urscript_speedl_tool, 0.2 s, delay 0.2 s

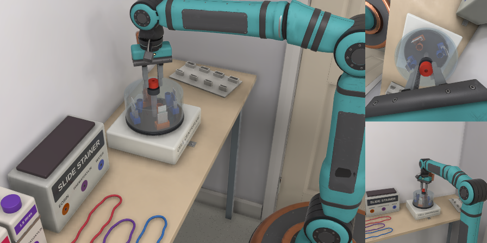R -91 739 1173, 1 100 0, -98 1 -21, 30. Camera 943, 0 60 80, 100 0 0

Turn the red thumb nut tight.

speedl(in_tool([0.000, -0.001, -0.002, 0.00, 0.01, 2.07]), a=5)
rq_move(255)
